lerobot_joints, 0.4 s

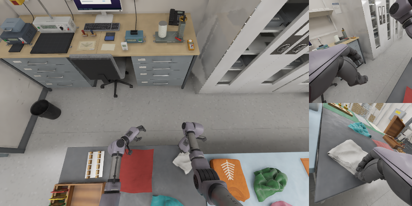R joints 8 0 58 22 -102 -140, 265 -229 816, -13 -3 -99, -75 65 8, 1, tips 18 37 125, 21 54 125, 5 52 124, -11 41 66, -27 38 60. L joints -13 -4 92 54 -48 -51, 374 82 890, 8 -47 -88, -86 42 -30, 43, tips 15 -18 124, 23 -76 125, 5 -76 125, -11 -40 66, -27 -37 59. Torso joints 687. Base. Camera 220 -2 1777, 41 -1 -91, -3 -100 0
{"right_j1.pos": 7.9, "right_j2.pos": -0.1, "right_j3.pos": 58.4, "right_j4.pos": 22.2, "right_j5.pos": -102.3, "right_j6.pos": -139.6, "right_grip.pos": 1, "right_thumb_x.pos": 17.7, "right_thumb_y.pos": 37.0, "right_thumb_z.pos": 124.6, "right_index_x.pos": 21.1, "right_index_y.pos": 54.2, "right_index_z.pos": 124.9, "right_middle_x.pos": 5.0, "right_middle_y.pos": 52.0, "right_middle_z.pos": 123.8, "right_ring_x.pos": -11.4, "right_ring_y.pos": 40.5, "right_ring_z.pos": 65.7, "right_little_x.pos": -27.1, "right_little_y.pos": 37.7, "right_little_z.pos": 59.5, "left_j1.pos": -13.3, "left_j2.pos": -4.3, "left_j3.pos": 91.7, "left_j4.pos": 53.5, "left_j5.pos": -47.7, "left_j6.pos": -50.8, "left_grip.pos": 45, "left_thumb_x.pos": 14.7, "left_thumb_y.pos": -18.1, "left_thumb_z.pos": 124.3, "left_index_x.pos": 23.1, "left_index_y.pos": -76.2, "left_index_z.pos": 124.9, "left_middle_x.pos": 5.0, "left_middle_y.pos": -76.1, "left_middle_z.pos": 125.2, "left_ring_x.pos": -11.3, "left_ring_y.pos": -39.9, "left_ring_z.pos": 65.6, "left_little_x.pos": -27.0, "left_little_y.pos": -37.3, "left_little_z.pos": 59.1, "t1.pos": 686.7, "forward.pos": 0.0, "left.pos": 0.0, "turn_left.pos": 0.0}

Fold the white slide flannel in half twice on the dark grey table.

{"right_j1.pos": 7.0, "right_j2.pos": -0.1, "right_j3.pos": 61.2, "right_j4.pos": 22.2, "right_j5.pos": -103.7, "right_j6.pos": -138.9, "right_grip.pos": 0, "right_thumb_x.pos": 17.8, "right_thumb_y.pos": 38.4, "right_thumb_z.pos": 124.2, "right_index_x.pos": 20.4, "right_index_y.pos": 52.4, "right_index_z.pos": 124.4, "right_middle_x.pos": 5.0, "right_middle_y.pos": 52.0, "right_middle_z.pos": 124.0, "right_ring_x.pos": -11.4, "right_ring_y.pos": 40.6, "right_ring_z.pos": 65.0, "right_little_x.pos": -27.1, "right_little_y.pos": 37.4, "right_little_z.pos": 59.5, "left_j1.pos": -13.3, "left_j2.pos": -4.4, "left_j3.pos": 91.7, "left_j4.pos": 53.5, "left_j5.pos": -47.7, "left_j6.pos": -50.8, "left_grip.pos": 45, "left_thumb_x.pos": 14.8, "left_thumb_y.pos": -18.2, "left_thumb_z.pos": 124.3, "left_index_x.pos": 23.6, "left_index_y.pos": -76.2, "left_index_z.pos": 124.9, "left_middle_x.pos": 5.0, "left_middle_y.pos": -76.1, "left_middle_z.pos": 125.1, "left_ring_x.pos": -11.6, "left_ring_y.pos": -39.5, "left_ring_z.pos": 65.2, "left_little_x.pos": -27.3, "left_little_y.pos": -37.3, "left_little_z.pos": 59.2, "t1.pos": 686.6, "forward.pos": 0.0, "left.pos": -0.1, "turn_left.pos": 0.0}
